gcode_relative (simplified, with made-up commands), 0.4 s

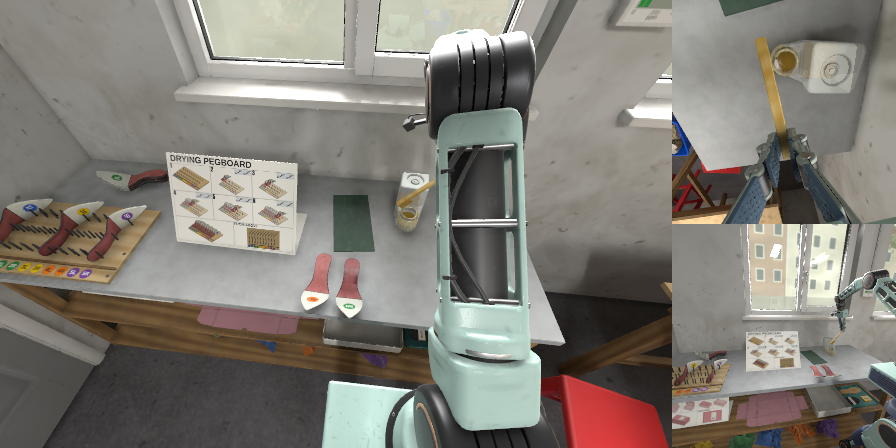R 649 -102 275, 4 -31 -95, 99 13 0, 13. Base. Head 6 49. Camera -2 143 762, 66 7 -75, 10 -99 0

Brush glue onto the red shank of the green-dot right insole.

G91 G1 X17.3 Y10.3 Z1.1 A-15.5 B-2.0 C-0.3 S9.1
